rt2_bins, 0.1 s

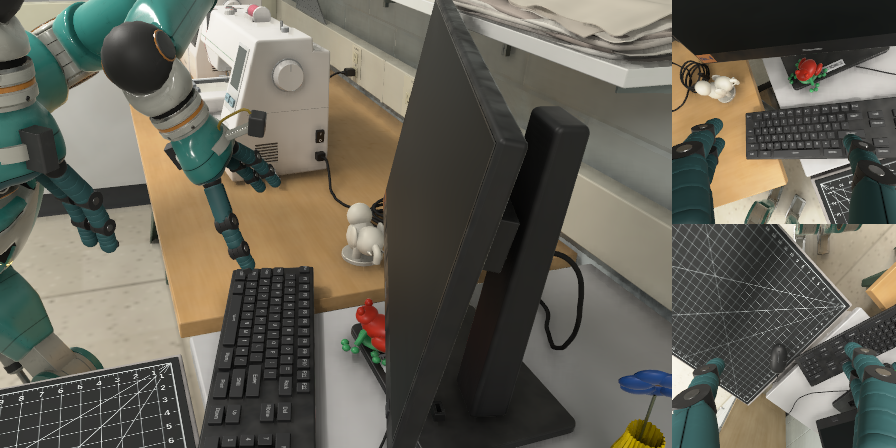R 554 -250 245, 0 0 -100, 0 100 0, 126, tips 0 -75 146, 12 74 147, -12 74 147. L 593 34 177, 33 37 -87, 36 -90 -25, 126, tips 0 75 146, 12 -74 147, -12 -74 147. Camera 966 -551 535, -36 81 -47, 90 43 3

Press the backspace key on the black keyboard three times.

1 128 128 128 128 128 128 0 128 128 128 128 128 128 128 128 128 128 128 128 128 128 128 0 128 128 128 128 128 128 128 128 128
